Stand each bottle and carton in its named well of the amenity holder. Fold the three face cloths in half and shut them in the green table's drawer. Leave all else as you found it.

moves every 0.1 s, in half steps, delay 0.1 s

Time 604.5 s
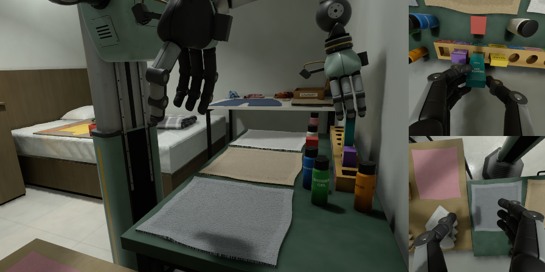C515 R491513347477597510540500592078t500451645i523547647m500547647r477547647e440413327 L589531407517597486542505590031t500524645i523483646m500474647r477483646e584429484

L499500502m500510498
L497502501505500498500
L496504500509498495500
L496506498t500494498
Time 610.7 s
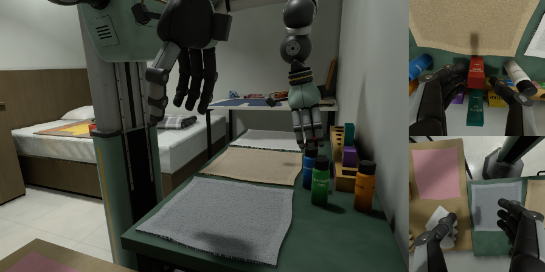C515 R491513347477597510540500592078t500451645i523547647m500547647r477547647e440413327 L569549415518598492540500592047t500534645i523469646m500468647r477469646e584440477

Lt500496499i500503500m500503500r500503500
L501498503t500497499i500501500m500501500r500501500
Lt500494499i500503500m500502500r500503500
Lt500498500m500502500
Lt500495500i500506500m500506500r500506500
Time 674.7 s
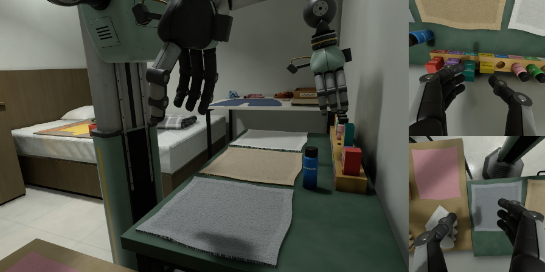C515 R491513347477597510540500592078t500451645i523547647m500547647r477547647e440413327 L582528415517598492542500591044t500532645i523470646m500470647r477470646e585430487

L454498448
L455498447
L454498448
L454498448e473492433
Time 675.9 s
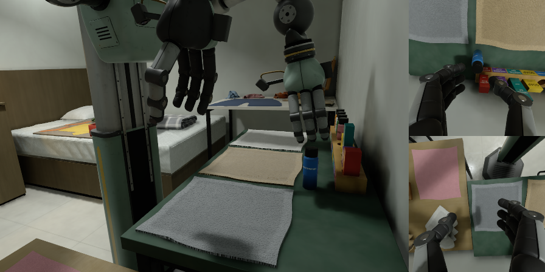C515 R490513347477597510540500592078t500451645i523547647m500547647r477547647e440413327 L556537383518598492541500591044t500532645i523470646m500470647r477470646e571433449

L500538504
L498518504
hold
hold
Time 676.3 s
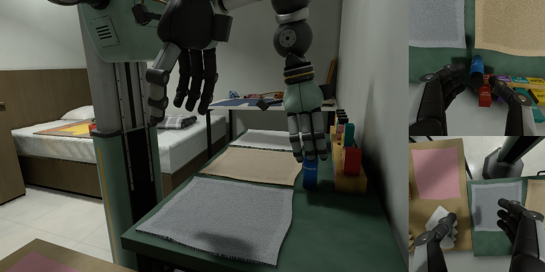C515 R491513347477597510540500592078t500451645i523547647m500547647r477547647e440413327 L556546383517598491541501591044t500532645i523470646m500470647r477470646e571440448

hold
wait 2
L502498505
hold
hold
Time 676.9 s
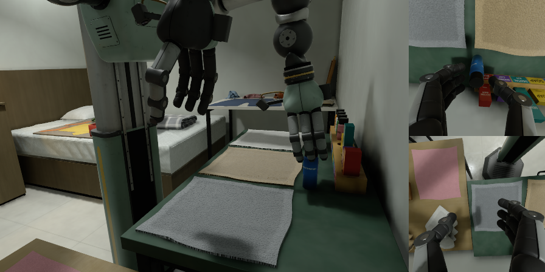C515 R490513347477597510540500592078t500451645i523547647m500547647r477547647e440413327 L556546383517598491541501591044t500532645i523470646m500470647r477470646e571440449

hold
L502500505t500496500i500503500m500504500r500503500
Lt500498500i500501500m500502500r500501500
L502498505t500495499i500502500m500503499r500502500
Lt500498500i500502500m500503500r500502500
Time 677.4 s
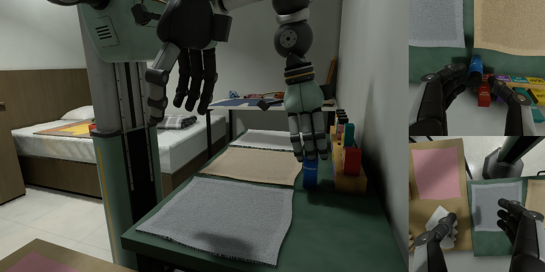C515 R490513347477597510540500592078t500451645i523547647m500547647r477547647e440413327 L557546384517598491541501591040t500530645i523471646m500472647r477471646e572440449

Lt500495500i500506500m500506500r500505500
Lt500492500i500509500m500509500r500508500
Lt500490500i500511500m500507500r500511500
Lt500495500i500505500m500506500r500505500
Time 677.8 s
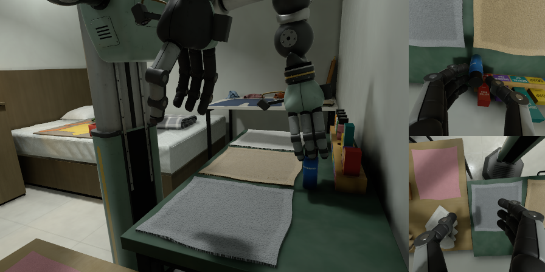C515 R490513347477597510540500592078t500451645i523547647m500547647r477547647e440413327 L557546384517598491541501591027t500524645i523478647m500478647r477477646e572440449

Lt500495500i500505500m500502500r500505500
Lt500499499i500501500r500500499
Lt500495498i500502499m500504498r500502499
Lt500492497i500503499m500506498r500503499
Lt500491497m500507498
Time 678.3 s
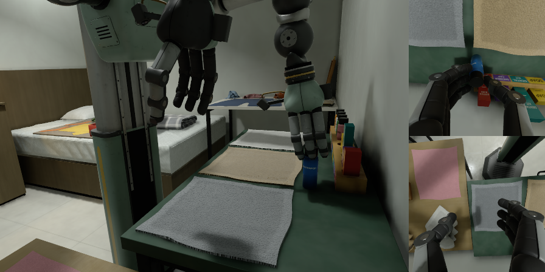C515 R490513347477597510540500592078t500451645i523547647m500547647r477547647e440413327 L557546384517598491541501591023t500520645i523483646m500479647r477482646e572440449

Li500503499m500508498r500503499
hold
Lm500510497r500502500
hold
hold
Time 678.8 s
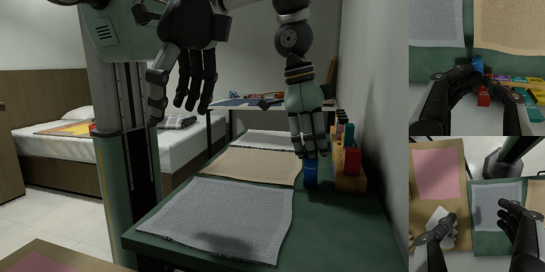C515 R490513347477597510540500592078t500451645i523547647m500547647r477547647e440413327 L557546384517598491541501591021t500518644i523486645m500479647r477486645e572440449

L499484502
L499468502
L498452504
L498438504
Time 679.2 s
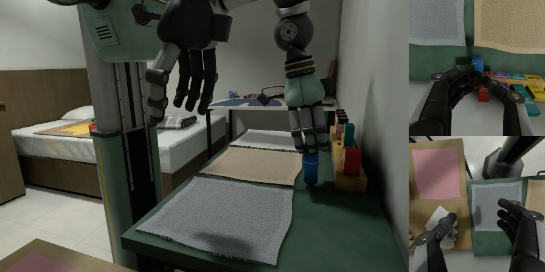C515 R491513347477597510540500592078t500451645i523547647m500547647r477547647e440413327 L557542384517598491541501591021t500518644i523486645m500479647r477487645e572438450

L501434503
L501434503e495456506
L501434503e486438502
L498432504e486436506
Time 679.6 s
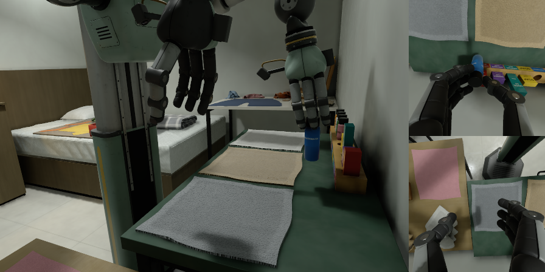C515 R491513347477597510540500592078t500451645i523547647m500547647r477547647e440413327 L557528384518598491541501591021t500518644i523486645m500479647r477487645e572430452

L505436509e487436513
L513444520e492446521
L526460533e507468535
L538480545e520486546
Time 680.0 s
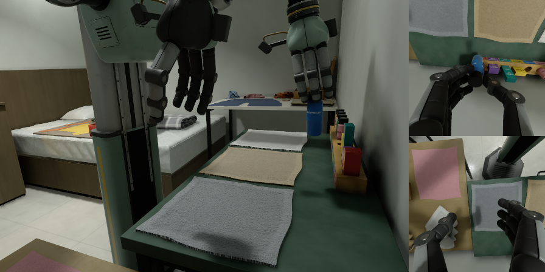C515 R490513347477597510540500592078t500451645i523547647m500547647r477547647e440413327 L559515386518598491541501591021t500518644i523486645m500479647r477487645e569416456

L544494551
L542498550
L542498550
L542498550
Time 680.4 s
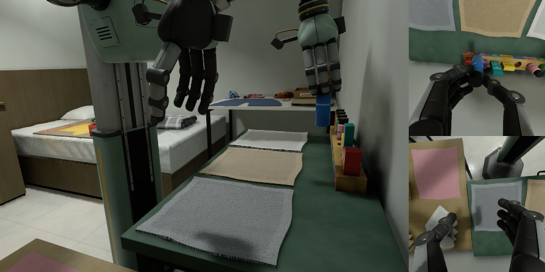C515 R491513347477597510540500592078t500451645i523547647m500547647r477547647e440413327 L568514397517598491541501591021t500518644i523486645m500479647r477487645e574414467

L540498549502502501500
L540498549e515500550
L542498550500500500500t500494498i500501500m500511496e514498554
L544498551e512502553
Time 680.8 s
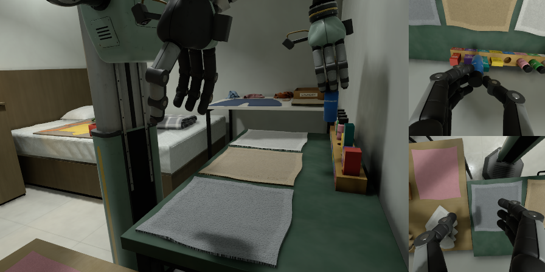C515 R491513347477597510540500592078t500451645i523547647m500547647r477547647e440413327 L578513407517598492542501591021t500518644i523486645m500479647r477487645e579414479

L542498550e514512554
L541498552
L542500550
L540498549
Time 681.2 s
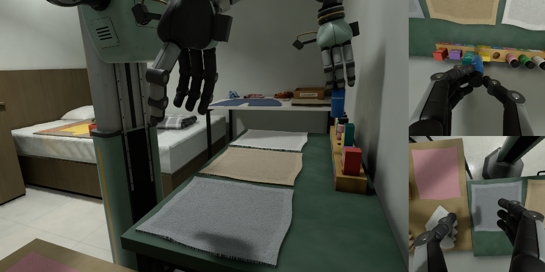C515 R491513347477597510540500592078t500451645i523547647m500547647r477547647e440413327 L587513418517598491541501591021t500518644i523487645m500479647r477487645e581416492

L540498549
L540502549500500500500
L538514545
L532526538
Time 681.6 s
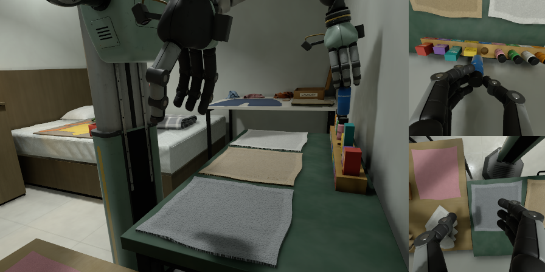C515 R491513347477597510540500592078t500451645i523547647m500547647r477547647e440413327 L597514428517598491541501591021t500518644i523487645m500479647r477487645e582418503

L519544525e506522510
L508556511
L501562503500500500500e512544493
L497560501e512550493
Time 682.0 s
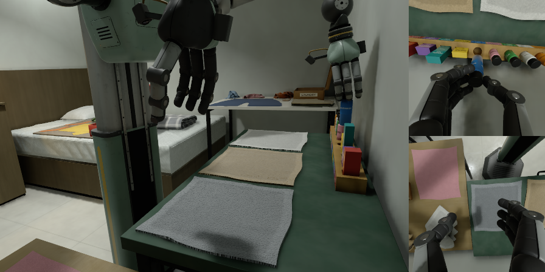C515 R491513347477597510540500592078t500451645i523547647m500547647r477547647e440413327 L601525433516598491541501591021t500518644i523487645m500479647r477487645e584423507

L496548503
L497532501
L497516501
L497504501
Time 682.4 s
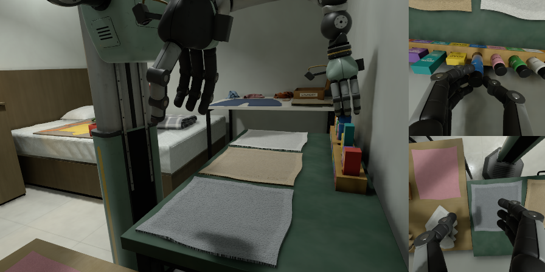C515 R491513347477597510540500592078t500451645i523547647m500547647r477547647e440413327 L601535433516598491541501591021t500518644i523487645m500479647r477487645e586431506

hold
hold
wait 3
L496496500
hold
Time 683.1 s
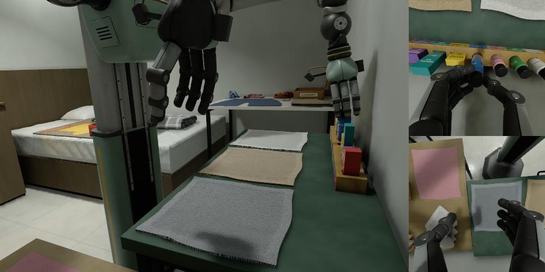C515 R491513347477597510540500592078t500451645i523547647m500547647r477547647e440413327 L601535433516598491541501591021t500518644i523487645m500479647r477487645e586432506

hold
hold
L497500501
L497504501
L497506501
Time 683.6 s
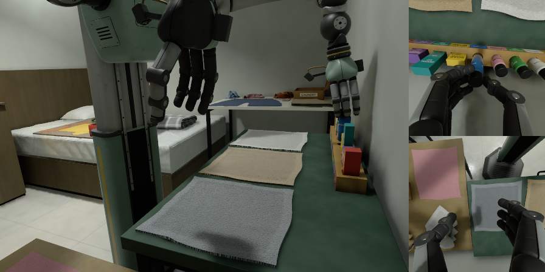C515 R491513347477597510540500592078t500451645i523547647m500547647r477547647e440413327 L600535432516598491541501591021t500518644i523487645m500479647r477487645e586431506

L497506501
L497506501
L497508501
L497508501
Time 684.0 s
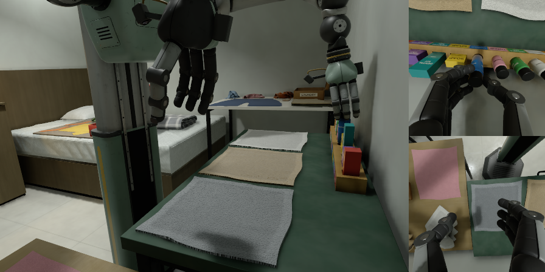C515 R491513347477597510540500592078t500451645i523547647m500547647r477547647e440413327 L600537432516598491541501591021t500518644i523487645m500479647r477487645e586432505

L497506501
L499506502
L499508502
L499508502
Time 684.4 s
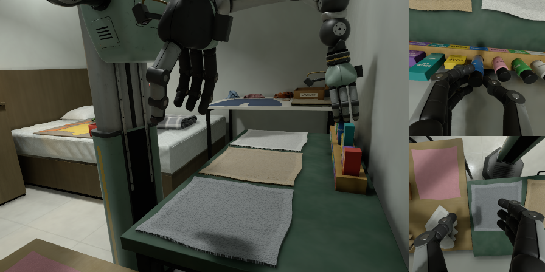C515 R491513347477597510540500592078t500451645i523547647m500547647r477547647e440413327 L600539432516598491541501591021t500518644i523487645m500479647r477487645e586434505

L497506501
L497506501t500494499m500512496
L497506501
L499508502
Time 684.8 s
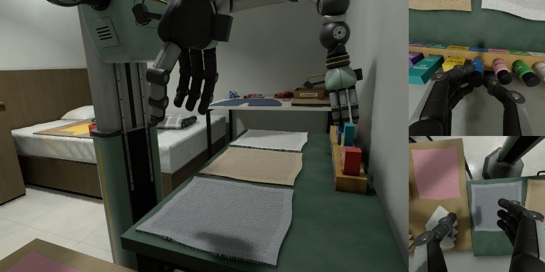C515 R491513347477597510540500592078t500451645i523547647m500547647r477547647e440413327 L600541432516598491541501591021t500518644i523487645m500479647r477487645e586435504

L499508502
L497506501
L497506501
L497506501
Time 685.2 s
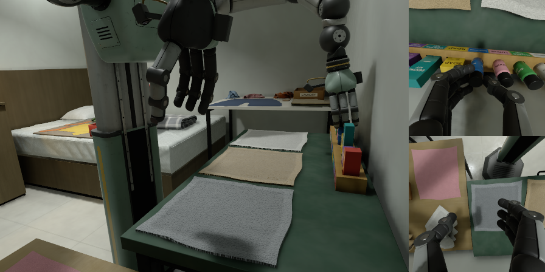C515 R491513347477597510540500592078t500451645i523547647m500547647r477547647e440413327 L600543432516598491541501591021t500518645i523487645m500479647r477487645e586436504

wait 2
Lt500495498i500501500m500509497r500501500
Lt500498499i500501500m500503499
Lt500501500i500499500m500499500r500499500
hold
Lt500501500i500498500m500499500r500498500
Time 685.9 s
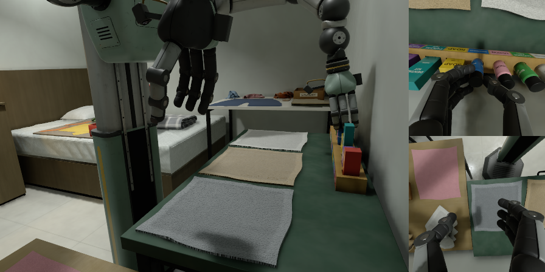C515 R491513347477597510540500592078t500451645i523547647m500547647r477547647e440413327 L600544432516598491541501591023t500519645i523487645m500478647r477487645e587436504

Lt500501500i500498500m500499500r500498500
Lt500503500i500496500m500497500r500496500
Lt500508500i500491501m500494500r500491501
Li500490501r500491501
Li500492501m500498499r500492501
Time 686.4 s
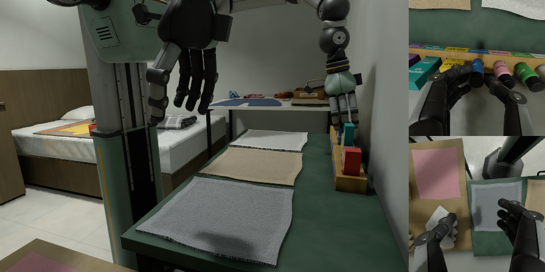C515 R491513347477597510540500592078t500451645i523547647m500547647r477547647e440413327 L600544432516598491541502591032t500524645i523481645m500474647r477481646e587436504

Li500495501
Lt500501500m500502500
Lm500501500
Li500499500
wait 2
R498500504501496498500t500504500i500497500m500497500r500497500 L497484501
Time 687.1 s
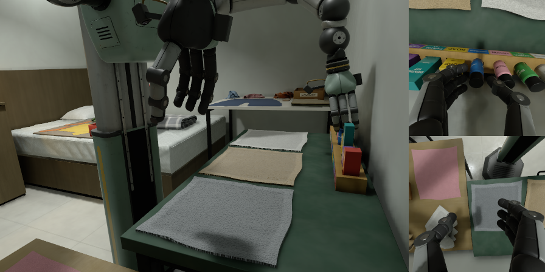C515 R491513347477597510540500592078t500451645i523547647m500547647r477547647e440413327 L600544432516598491541501591036t500528645i523475646m500474647r477475646e587436504

R497500505501490498500t500508500i500493500m500494500r500493500 L497468501
R496500509499484497500t500511500i500490500m500490500r500490500 L497450501e496470504
R495500511500480496500t500510500i500488500m500489500r500488500 L497440501t500502500i500498500m500499500r500498500
R495500511501480494500t500510500i500488500m500488500r500488500 L492436503t500505500i500494500m500495500r500494500
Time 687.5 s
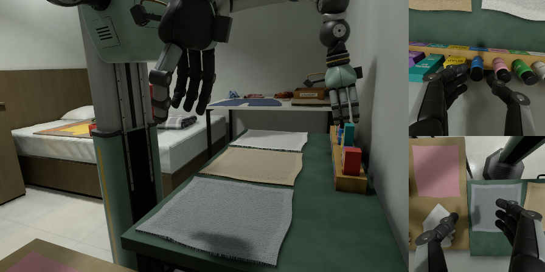C515 R491513348477597509534499594067t500457645i523542647m500542647r477542647e440413327 L600538432516598491541502591036t500528645i523474646m500474647r477475646e586433505

R496502512503480495500t500510500i500490500m500490500r500490500 L484442501502504501500t500509500i500491500m500492500r500491500
R496502512502478496500t500505500i500495500m500495500r500495500 L479460501504516502500t500508500i500492500m500492500r500492500
R496502512500478496500t500505500i500496500m500496500r500496500 L481478502504528500500
R496502512500480496500t500503499m500497499 L479488503504534500500r500497500
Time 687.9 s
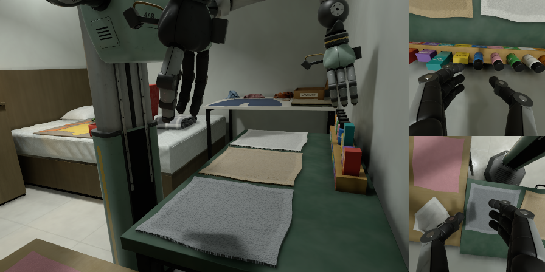C515 R490514350480598506518497598046t500467645i523530647m500530647r477530647e439413327 L597526432515598491546501589049t500534645i523467647m500467647r477467646e585427508

R495500511502480496500t500502500m500498500 L474488503504536502500
R495500511502478496500t500503500m500498500 L470490503504536502500e497488496
R494502513500478496500t500501500m500499500 L468492502504534500500
R496502512501478494500m500500499 L468494502504534500500
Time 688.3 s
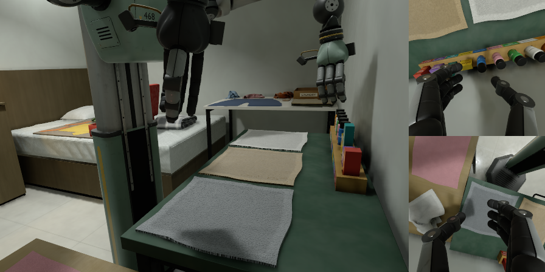C515 R490514352482598504502496600041t500469645i523528647m500528647r477528647e439413327 L592524433512599490568499573053t500537645i523465646m500465647r477465646e584425509

R496502512503480495500m500501500 L468494502504534500500
R496500512502480496500m500501500 L470494503504534500500
R495500511500478496500e501494503 L470494503504536502500
R495500511500478496500e499496502 L468494502504534502500
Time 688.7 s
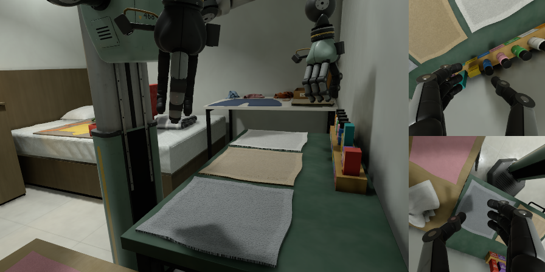C515 R489515355485599502485495599040t500470645i523528647m500528646r477528647e438413327 L586523433510599491585496553054t500537645i523465646m500465647r477465646e584423508

R496502512502480496500e498498499 L468492502504534500500
R496502512503480495500e497500501 L468492502504534500500
R495502511501480494500 L470494503504534502500
R495502511500478496500 L470494503504534502500
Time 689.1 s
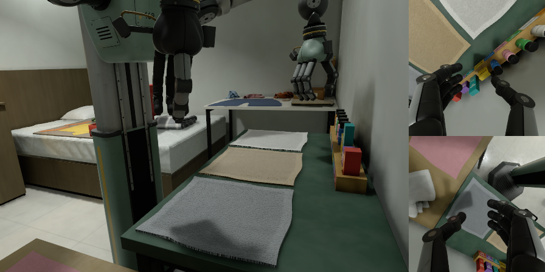C515 R489515357488599501469495595040t500470645i523528647m500528646r477528647e437412327 L579521433507599492596496528054t500537645i523465646m500465647r477465646e583422507

R496500512502478496500 L468494502504534500500e498486486
R496500512502480496500 L468494502504534500500e497484483
R495502511500480496500 L468494502504534502500
R495502511501478494500 L468494502504536502500
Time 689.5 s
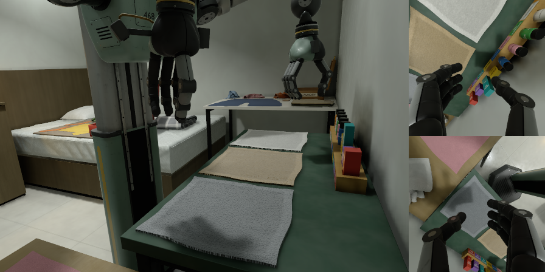C515 R488516359491600500454496589040t500470645i523528647m500528646r477528647e436412327 L572520434504600493600496502054t500537645i523465646m500465647r477465646e583419505

R496502512503478495500 L470494503504534500500
R496502512502480496500 L470492503504534500500
R495502511500480496500 L468492502504534502500
R495500511500478496500 L468494502504534502500
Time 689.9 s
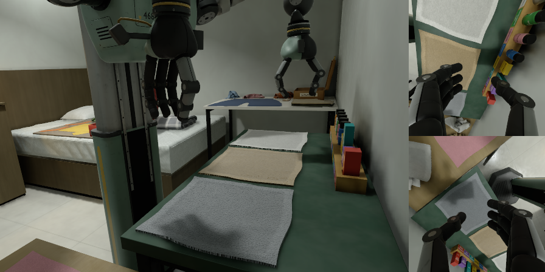C515 R488517361495600500440497580040t500470645i523528647m500528646r477528647e435413327 L566519434502600496597497476054t500537645i523465646m500465647r477465646e582418502

R496500512502478496500 L468494502504534500500
R496502512502480496500 L470494503504534500500e495484479
R495502511501480494500 L470494503504534502500
R496500509500484496500e496498500 L474494503502528501500
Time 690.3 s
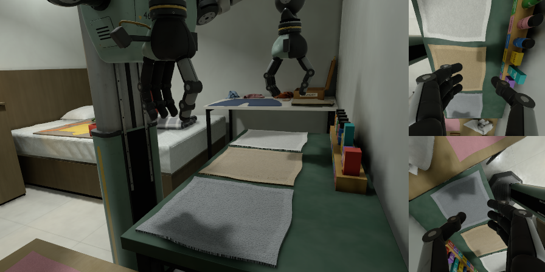C515 R487517363498600500428498569040t500470645i523528647m500528647r477528647e433413326 L559518434501600499587499451054t500537645i523465646m500465647r477465646e582415499

R496500507501488498500e502494501 L481496502502518501500
Re502498501 L490498502500510500500
hold
L499498502500500500500
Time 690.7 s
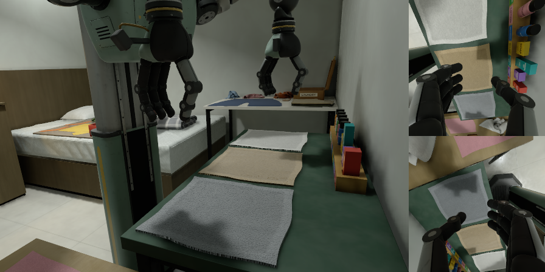C515 R486518364500600500422500562040t500470645i523528647m500528646r477528647e432413326 L555518434500600500578500438054t500537645i523465646m500465647r477465646e581414496

hold
hold
B495503502
L499500502 B487507506
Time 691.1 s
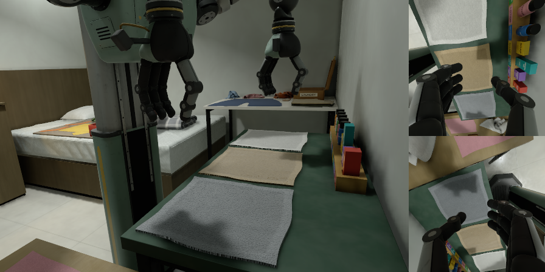C515 R487518364500600500422500562040t500470645i523528647m500528647r477528647e432413326 L555517435500600500578500438054t500537645i523465646m500465647r477465646e581414496

R498496508 B479512509
B470517513
B463521516
B456524519
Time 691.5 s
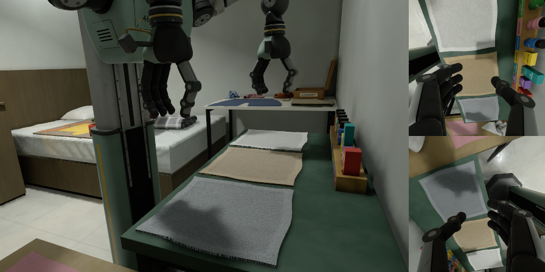C515 R485518377500600501420500560040t500470645i523528647m500528646r477528647e432413335 L551518449500600500580500440054t500537645i523465646m500465647r477465646e576414510

B450528522
B447530523
B443531525
B441531526
